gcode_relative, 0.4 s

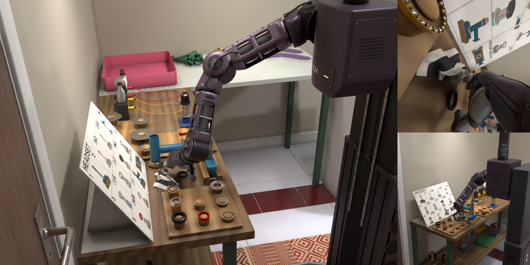R 484 -231 821, -28 -53 -80, 87 -49 2, 30, tips 13 10 91, 13 69 91, 5 36 62, -8 33 56, -18 33 50. Base. Camera 611 913 1557, -15 -88 -46, -98 19 -4

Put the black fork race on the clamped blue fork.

G91 G1 X-3.8 Y3.1 Z-2.5 A9.3 B-4.9 C-10.9 S30.4
